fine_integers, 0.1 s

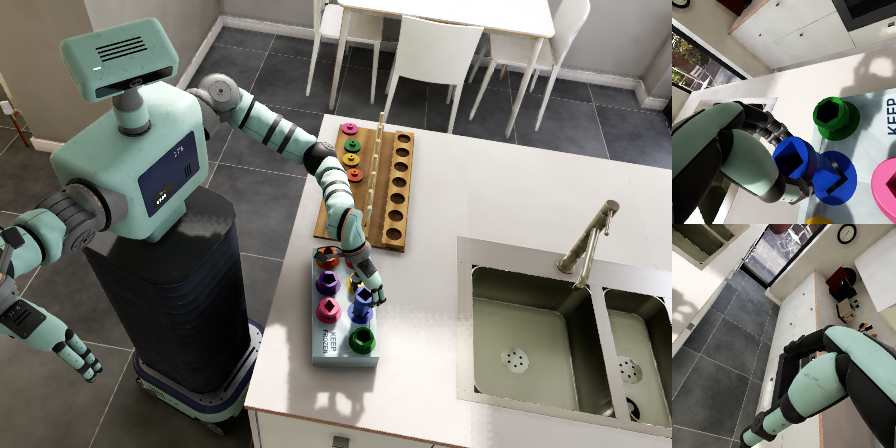R 314 -466 503, 0 0 -100, 100 0 0, 81, tips 13 -10 103, 18 89 104, 3 90 105. L 576 38 138, 0 0 -100, -96 27 0, 42, tips 12 -10 104, 20 -65 105, 6 -65 106. Base. Camera 728 -578 1160, -24 59 -77, 89 46 8
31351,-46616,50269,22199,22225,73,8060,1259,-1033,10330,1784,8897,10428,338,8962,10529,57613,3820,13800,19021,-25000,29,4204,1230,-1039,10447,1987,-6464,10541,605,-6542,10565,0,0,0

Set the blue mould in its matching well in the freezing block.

31341,-46620,50270,22199,22225,76,8060,1258,-1031,10331,1784,8895,10429,337,8960,10529,57586,3710,13044,18910,-25082,7,2700,1333,-2547,10241,1899,-5739,10448,578,-5759,10419,-6,-5,-3
